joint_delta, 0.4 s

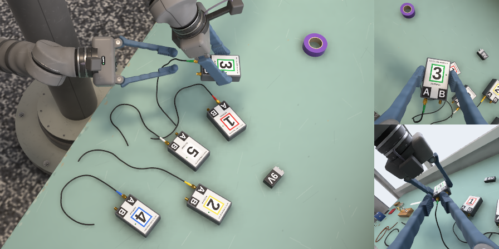R joints -1 1 -16 121 -145 55 -31, 512 40 185, 63 77 -8, 67 -60 -43, 16. L joints 91 22 -99 96 107 -117 -19, 585 120 164, 29 32 -90, 73 -68 0, 53. Camera 952 -343 1081, -31 31 -90, 69 72 1

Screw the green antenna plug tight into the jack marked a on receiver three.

R509586468543509451385500 L407635497669284578346490
